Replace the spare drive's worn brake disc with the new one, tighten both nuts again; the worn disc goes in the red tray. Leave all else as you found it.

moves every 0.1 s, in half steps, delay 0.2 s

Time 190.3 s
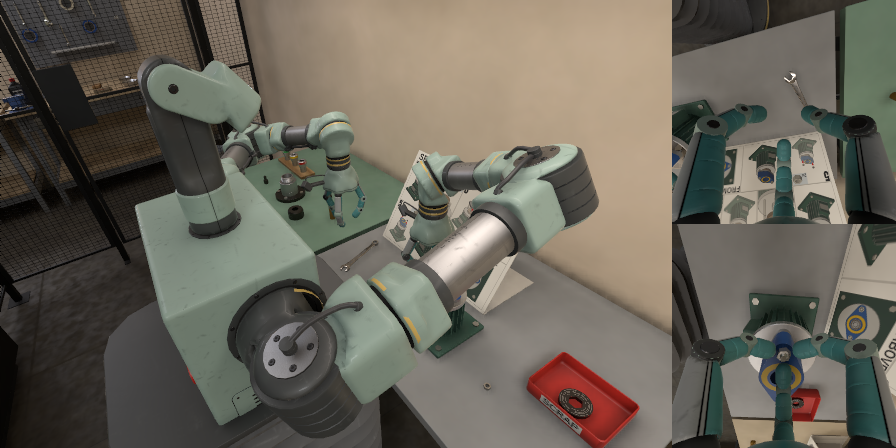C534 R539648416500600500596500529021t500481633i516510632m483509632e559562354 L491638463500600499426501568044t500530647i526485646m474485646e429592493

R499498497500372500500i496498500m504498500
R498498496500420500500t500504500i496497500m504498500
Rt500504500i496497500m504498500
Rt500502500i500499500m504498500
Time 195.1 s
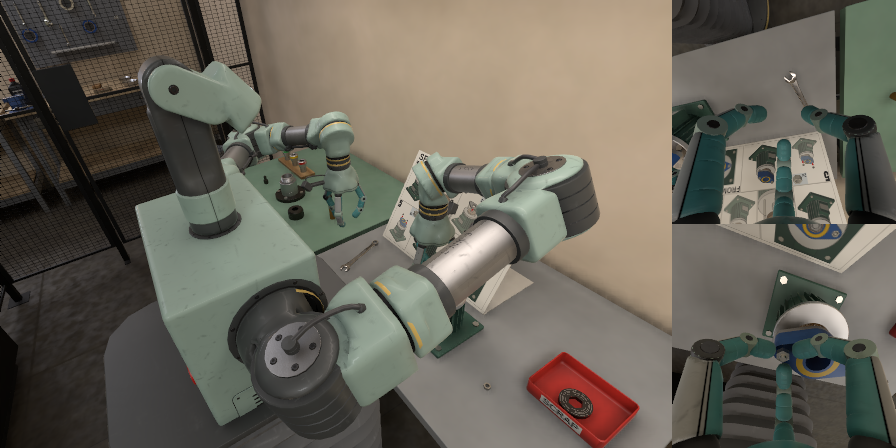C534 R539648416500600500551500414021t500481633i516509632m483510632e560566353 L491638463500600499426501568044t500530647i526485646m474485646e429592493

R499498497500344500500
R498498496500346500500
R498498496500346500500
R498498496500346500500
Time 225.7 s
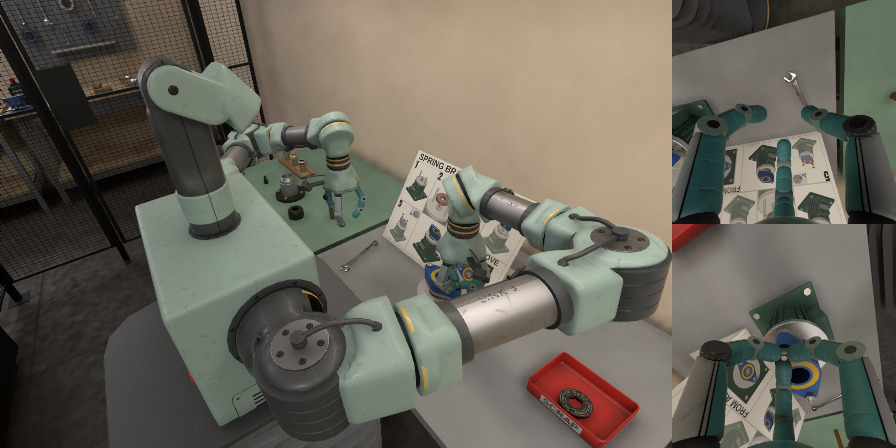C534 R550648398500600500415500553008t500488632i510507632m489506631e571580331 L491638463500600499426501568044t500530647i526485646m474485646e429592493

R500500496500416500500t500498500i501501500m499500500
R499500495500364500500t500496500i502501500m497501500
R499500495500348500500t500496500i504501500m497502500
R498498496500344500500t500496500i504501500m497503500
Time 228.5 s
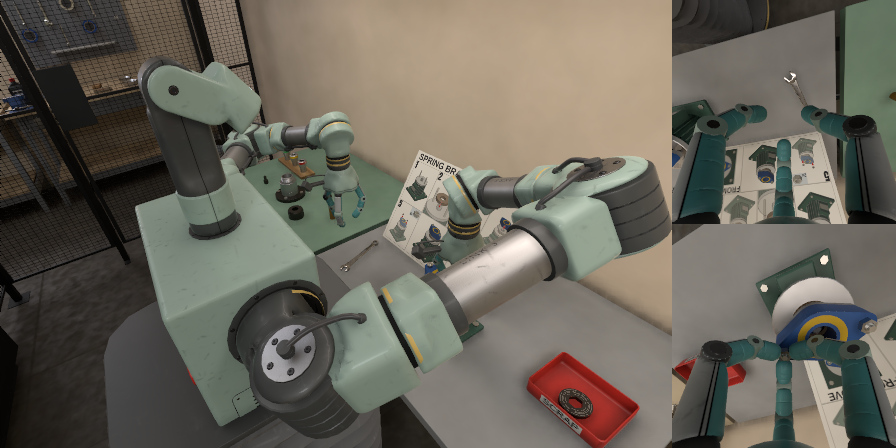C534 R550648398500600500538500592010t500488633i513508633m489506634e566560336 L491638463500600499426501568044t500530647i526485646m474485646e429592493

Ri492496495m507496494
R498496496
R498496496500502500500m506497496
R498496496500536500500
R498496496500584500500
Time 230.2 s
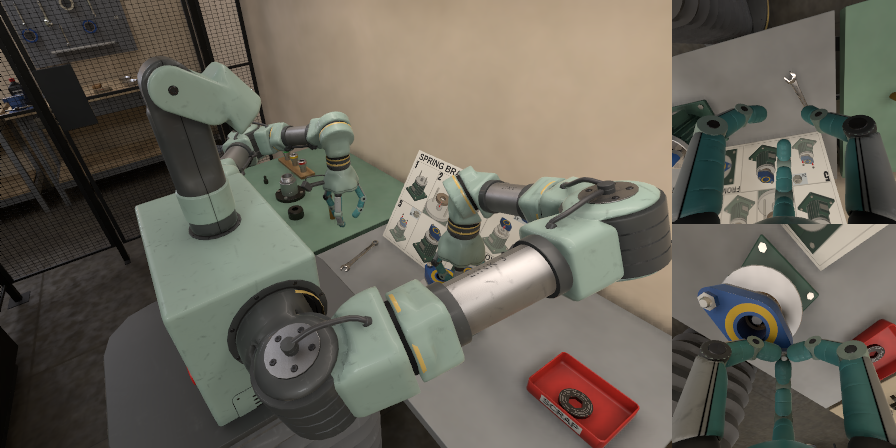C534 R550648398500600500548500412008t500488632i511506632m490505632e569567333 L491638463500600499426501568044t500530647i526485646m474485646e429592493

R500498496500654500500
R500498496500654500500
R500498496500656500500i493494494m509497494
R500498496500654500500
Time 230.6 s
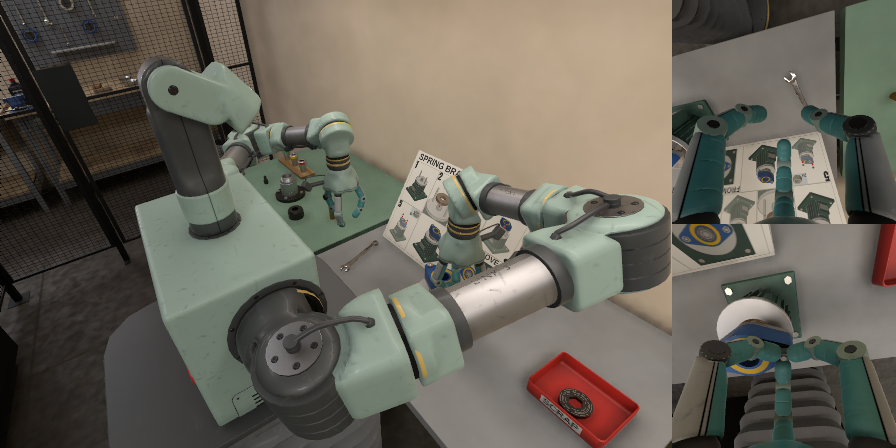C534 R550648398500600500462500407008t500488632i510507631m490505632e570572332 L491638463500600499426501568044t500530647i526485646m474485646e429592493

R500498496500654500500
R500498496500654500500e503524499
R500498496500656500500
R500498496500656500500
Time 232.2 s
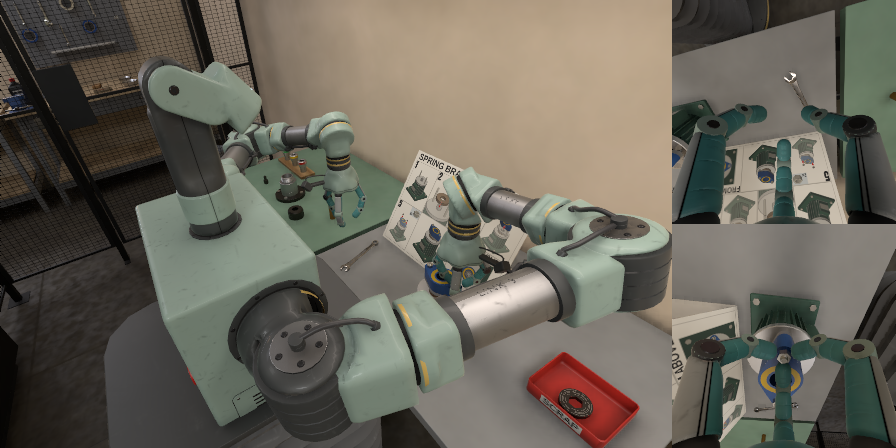C534 R550648398500600500406500467018t500483632i515509631m485508632e570574332 L491638463500600499426501568044t500530647i526485646m474485646e429592493

R498496496500346500500
R499498497500344500500
R498498496500344500500
R499498497500346500500
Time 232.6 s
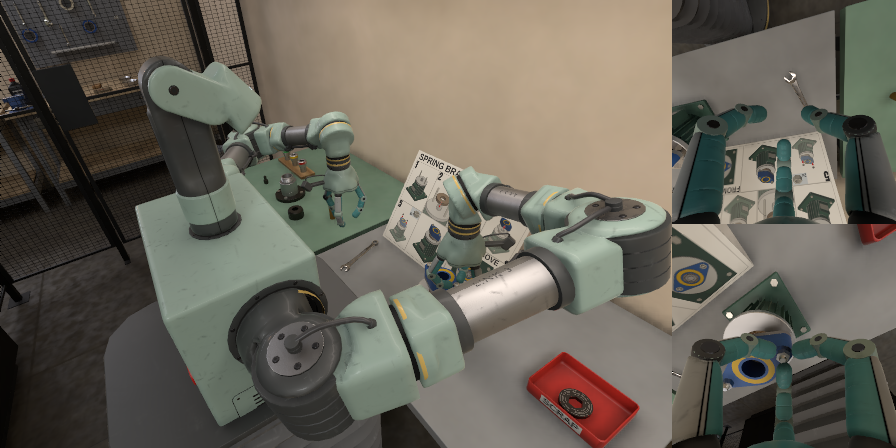C534 R550648398500600500456500410020t500482632i516509632m484509632e569570333 L491638463500600499426501568044t500530647i526485646m474485646e429592493

R499496497502346501500
R499498497500346500500
R499498497502346501500
R498498496500346500500
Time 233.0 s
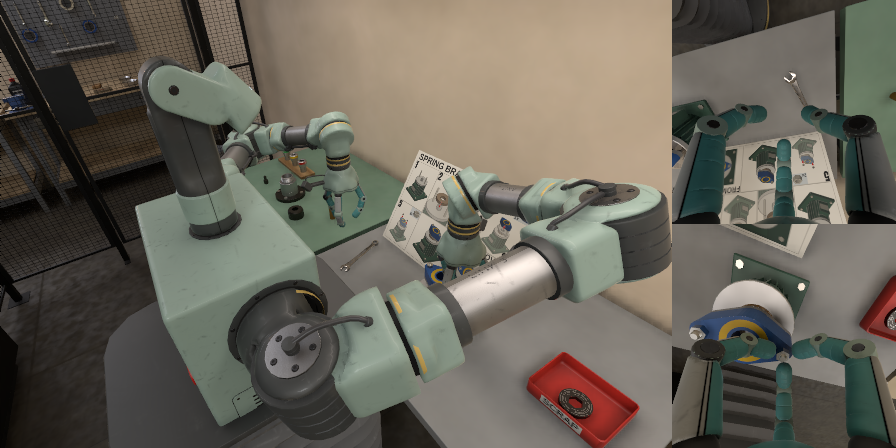C534 R550648398500600500552500415020t500482632i516509632m484509633e568565334 L491638463500600499426501568044t500530647i526485646m474485646e429592493

R498498496500346500500
R499496497500346500500
R499498497500346500500
R499498497500346500500t500502500i499500500m501499500
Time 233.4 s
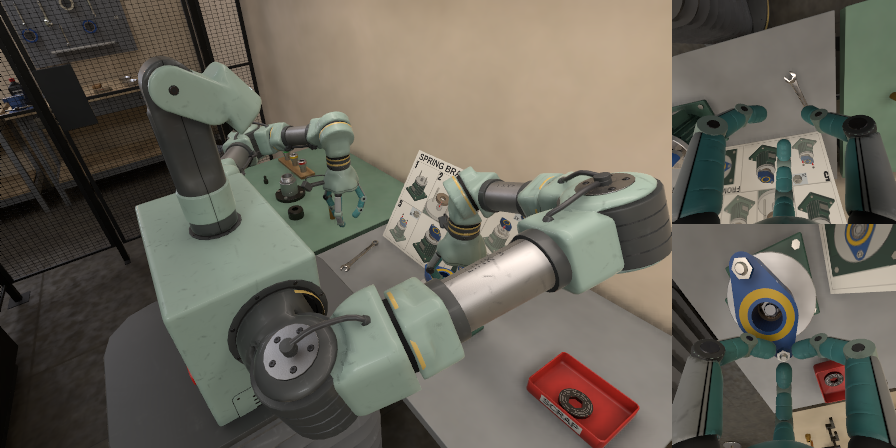C534 R550648398500600500597500476020t500482632i516509632m484509633e567563335 L491638463500600499426501568044t500530647i526485646m474485646e429592493

R499498497500346500500t500505500i496498500m504497500
R499496497500346500500
R499496497500380500500t500504500m504498500
R498498496500428500500m505498500
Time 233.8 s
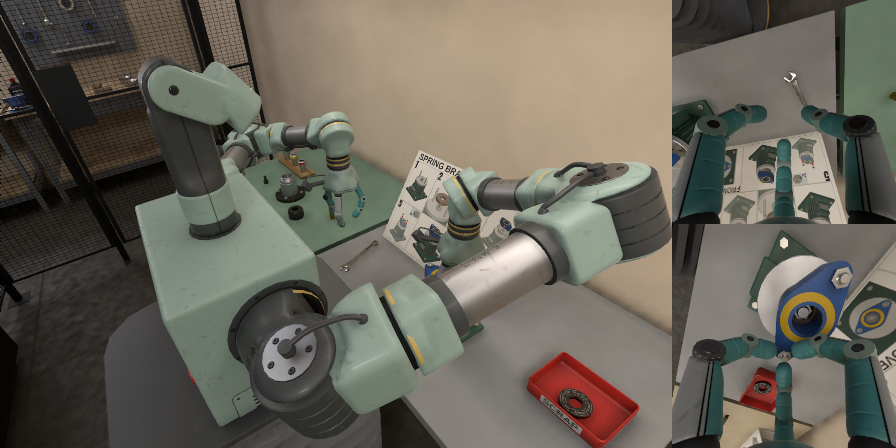C534 R550648398500600500573500569016t500485632i514508632m486508633e566560336 L491638463500600499426501568044t500530647i526485646m474485646e429592493

Rt500499500i501500500m505498500
Rt500500499i500499500m501500500
Rt500503498i496497497m504498496
Rt500506496i492495494m507496493
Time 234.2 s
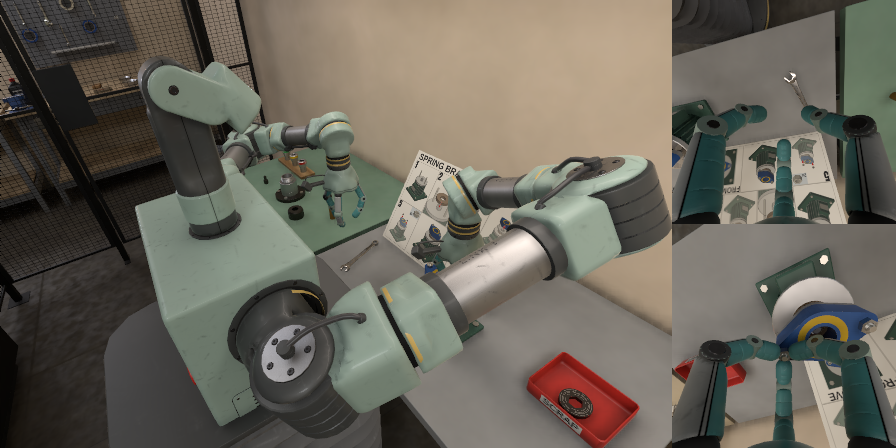C534 R550648398500600500538500592011t500487633i513508632m489506633e566559336 L491638463500600499426501568044t500530647i526485646m474485646e429592493

R498498496500514500500
R498498496500556500500t500504498i494497496m506497496
R499498497500600500500i494497497
R499498497500630500500
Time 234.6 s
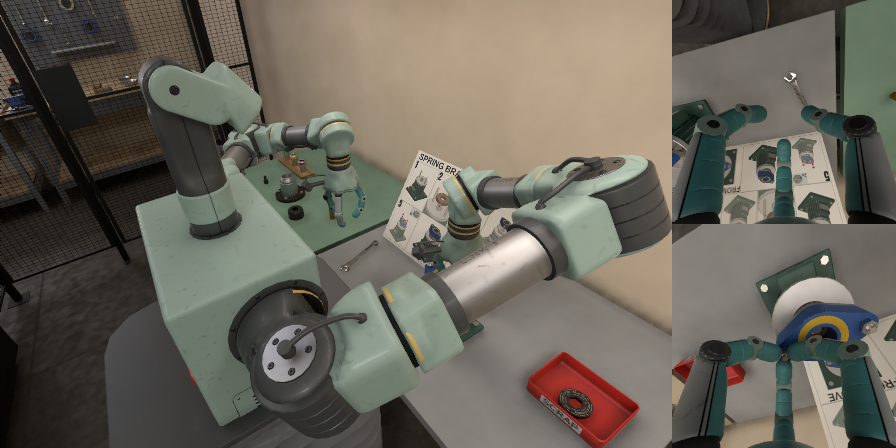C534 R550648398500600500541500591008t500488631i511507631m490506632e566560336 L491638463500600499426501568044t500530647i526485646m474485646e429592493

R499498497502640501500i494496496m507496496
R499498497501644498500t500505497i493495495m508496495
R499498497501644498500i492495494m509495494
R499498497500644500500t500506496
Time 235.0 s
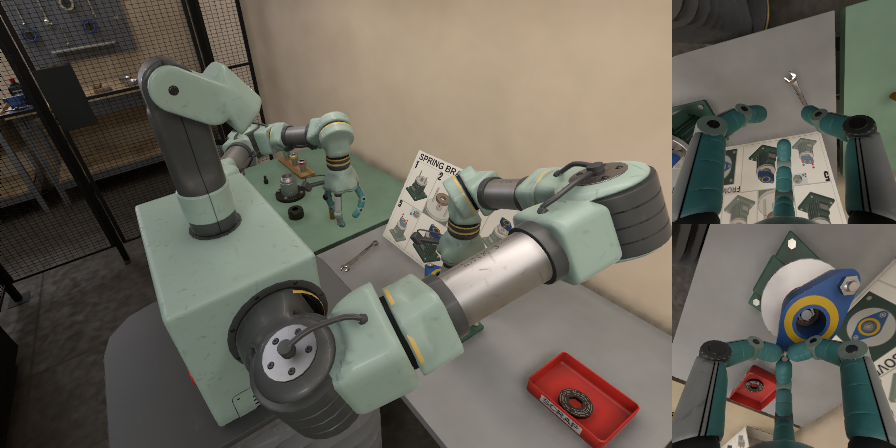C534 R550648398500600500586500551008t500488631i511507632m490506632e567561336 L491638463500600499426501568044t500530647i526485646m474485646e429592493

R499498497500644500500m509496494
R500498496500644500500
R500498496500644500500
R500498496500644500500
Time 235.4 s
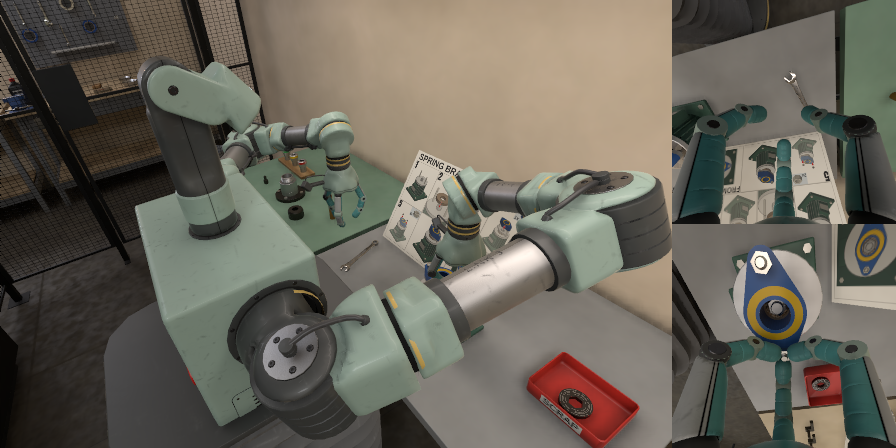C534 R550648398500600500596500471008t500488632i511507631m490505632e568564335 L491638463500600499426501568044t500530647i526485646m474485646e429592493

R500498496500644500500
R502498497500646500500
R502498497501646498500
R500498496501644498500
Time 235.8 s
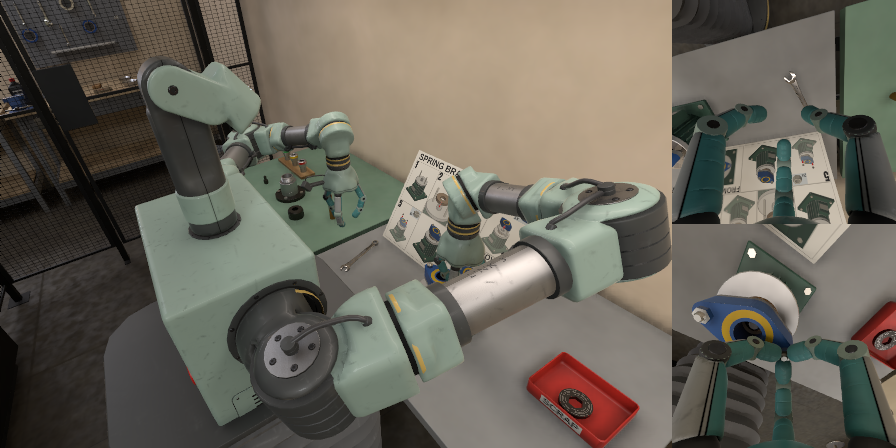C534 R550648398500600500534500406008t500488632i511506631m490505632e569568334 L491638463500600499426501568044t500530647i526485646m474485646e429592493

R500498496500644500500
R500498496500644500500
R500498496500644500500
R500498496500644500500e504522498
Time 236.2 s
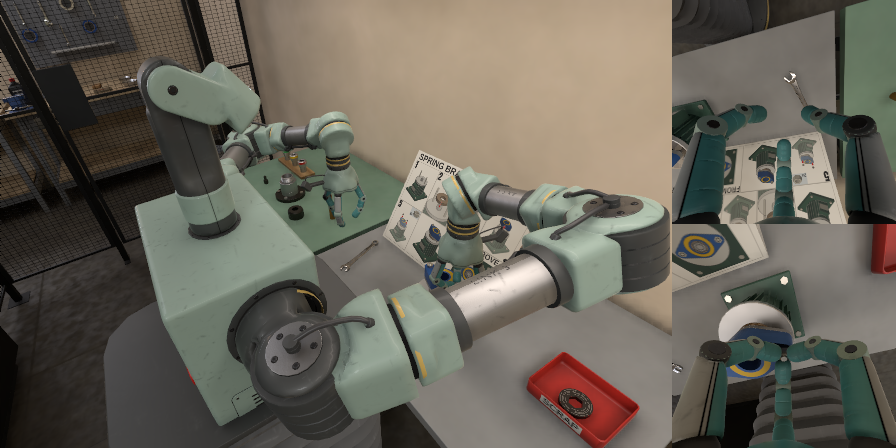C534 R550648398500600500453500412008t500488632i511506631m490505632e570572333 L491638463500600499426501568044t500530647i526485646m474485646e429592493

R500498496500644500500
R501498494500644500500
R501498494500644500500
R500498496500644500500i493495495m510497493
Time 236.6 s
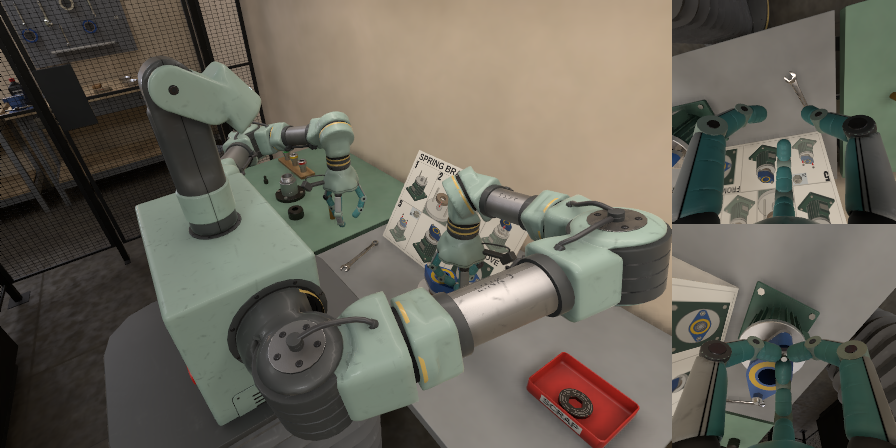C534 R550648398500600500403500475008t500488632i511507631m490505632e570575332 L491638463500600499426501568044t500530647i526485646m474485646e429592493

R499498495500646500500
R499498495500646500500
R499498495500630500500
R499498495500588500500
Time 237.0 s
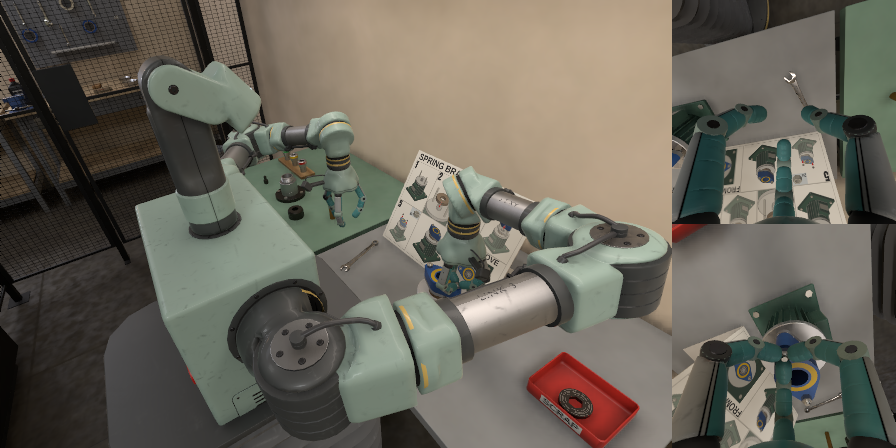C534 R550648398500600500417500555008t500489631i511507632m490506632e571581331 L491638463500600499426501568044t500530647i526485646m474485646e429592493

hold
R498498496502514501500
hold
hold
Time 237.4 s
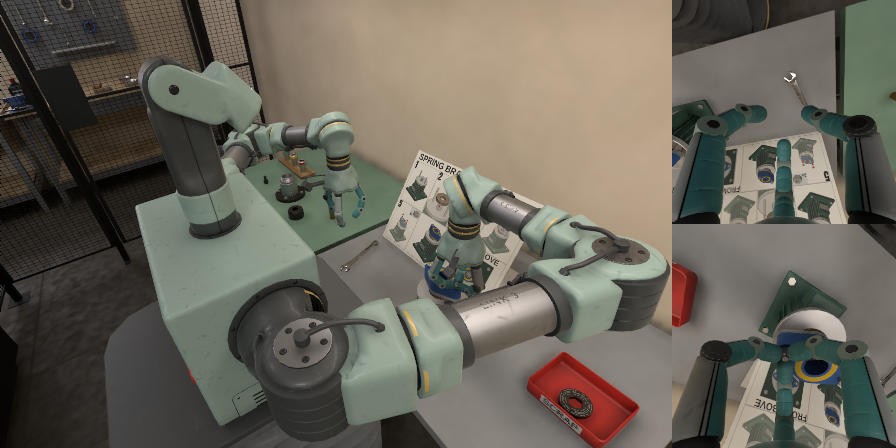C534 R550648398500600500452500588008t500489631i511507632m490507632e571584331 L491638463500600499426501568044t500530647i526485646m474485646e429592493

Ri493495495m508495494 L502508501
R498496496t500502498i497498498m504498497 L507524509
R498488496t500499500i501500500m499500500 L516552521
R498476496 L524578530
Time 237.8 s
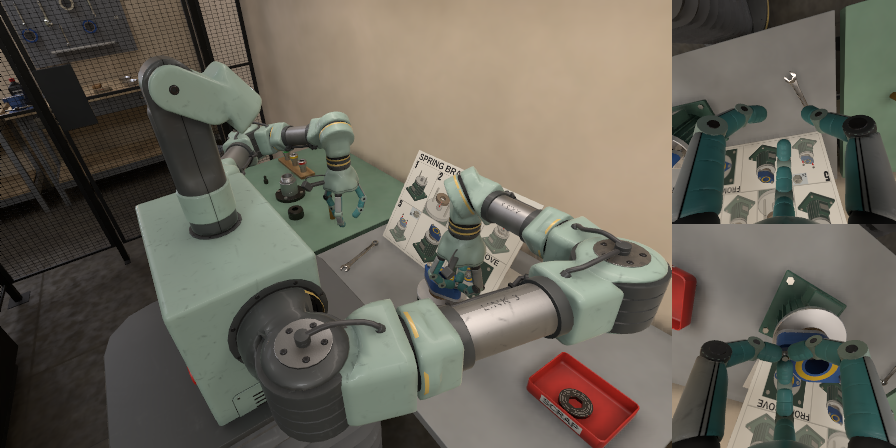C534 R550648398500600500453499588008t500489631i511507632m490507632e571584331 L491639463500600499426501568044t500530647i526485646m474485646e429593493

R498450496t500498500i502501500m498501500 L530602539
R502430489t500499500i501501500m500501500 L532614544
R510428459t500492501i507504501m493504500 L529616541
R520440423t500495501i504502501m496502500 L521610531
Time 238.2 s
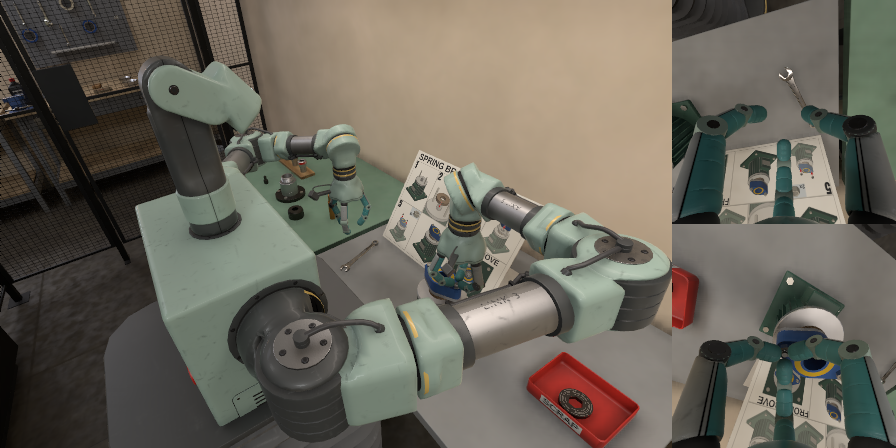C534 R550645398500600500453500588010t500488631i512507632m489507632e571582331 L495650468500600499426501568044t500530647i526485646m474485646e429598492

R528466391t500489501i508505501m490505500 L513586517
R534488373t500497500i502501500m496501500 L507560504
R535502367t500493500i506503500m493503500 L503530499
R535506367t500498500i502501500m497501500 L499512497
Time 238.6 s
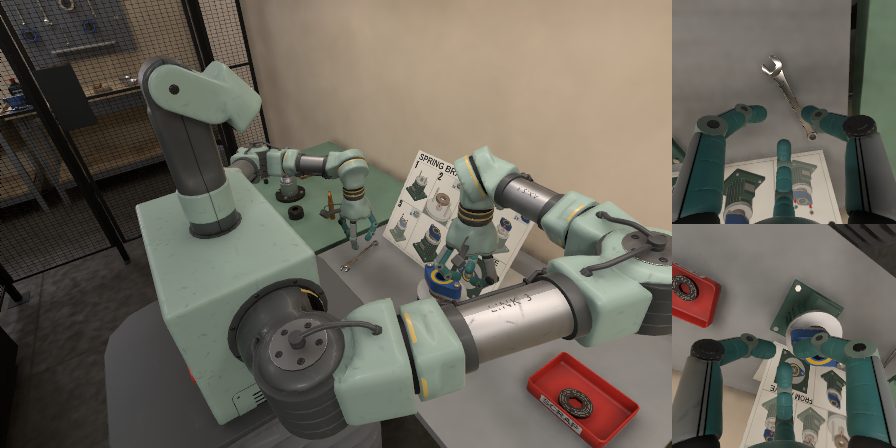C534 R553635389500600501453499588022t500481632i517510633m484510633e573575320 L499669474500600499426501568044t500530647i526485646m474485646e431607491

R534506369t500495500i504503500m495503500
R534506369i502502500m498502500
R534508369t500496500i503502500m497502500
R534508369i503501500
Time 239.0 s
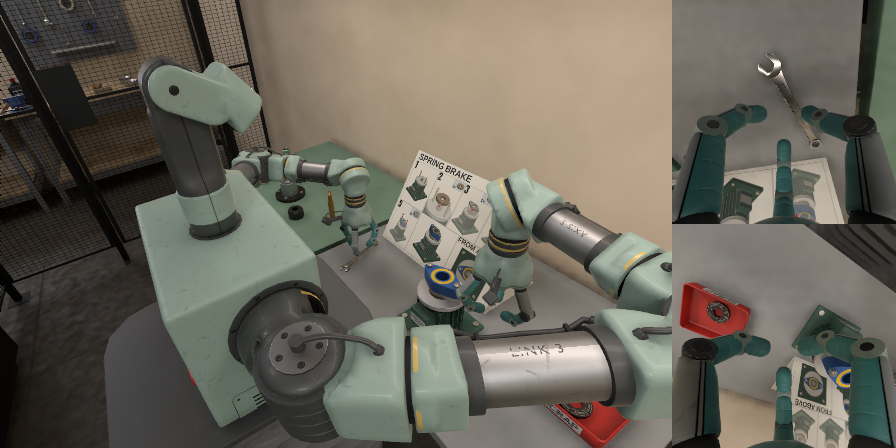C534 R559636364500600501453499588035t500475632i522513633m477513633e572576292 L499673474500600499426500568044t500530647i526485646m474485646e431609490

R532508377t500497500i503501500m497501500e458498382
R527506388498500499500i502501500m498501500e457500396
R520502416
R513502443
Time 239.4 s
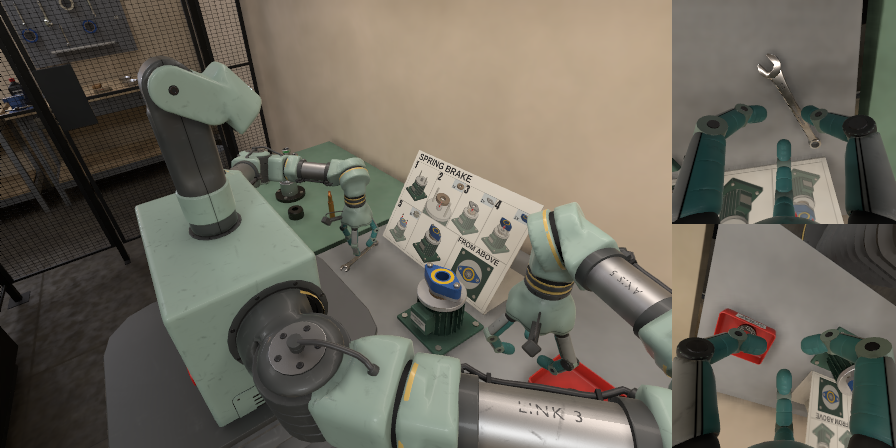C534 R565638343500600501453499588042t500471632i525514633m475514633e566577270 L499673474500600499426501568044t500530647i526485646m474485646e431609490

R507500469
hold
hold
hold
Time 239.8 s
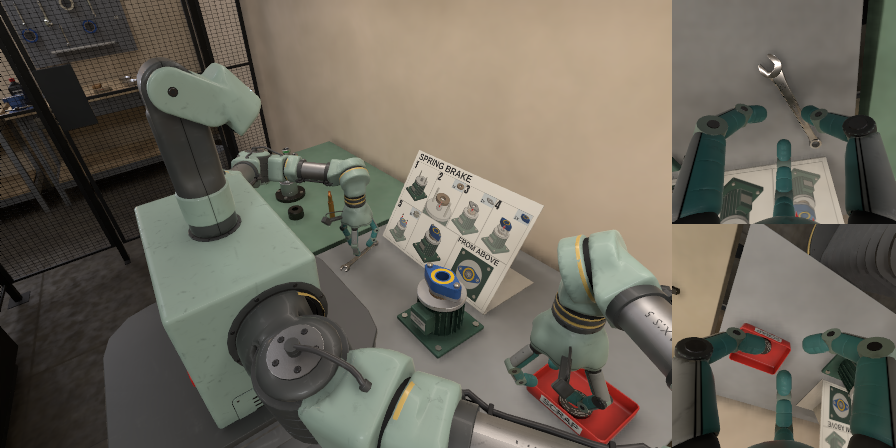C534 R568638334500600501453499588044t500470632i526515633m474515633e562577263 L499673474500600499426500568044t500530647i526485646m474485646e431609490

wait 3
R499498502
hold
hold
R497496501
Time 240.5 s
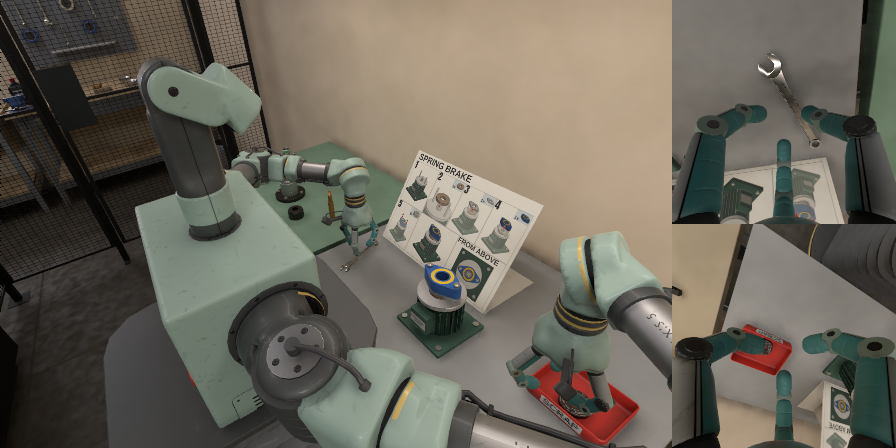C534 R568638333500600500453500588044t500470632i526515633m474515633e562577263 L499673474500600499426500568044t500530647i526485646m474485646e431609490

hold
hold
L500508504498500496500
L502520513496500495500
L503536518493502491500
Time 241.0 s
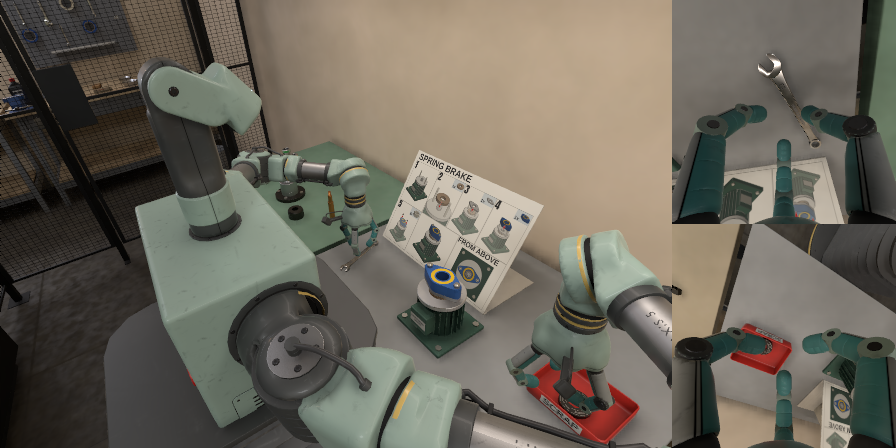C534 R568638334500600500453500588044t500470632i526515633m474515633e562577263 L499673474500600499426500568044t500530647i526485646m474485646e431609490

L505542519493502491500
L502542513
L501534505
L500520500499500497500
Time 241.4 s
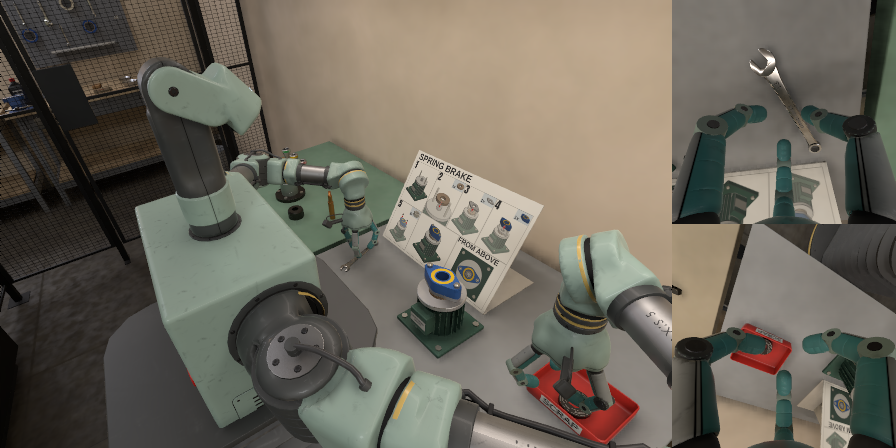C534 R568638334500600500453500588044t500470632i526515633m474515633e562577263 L500678477504600496427505568044t500530647i526485646m474485646e429611489

hold
hold
hold
hold
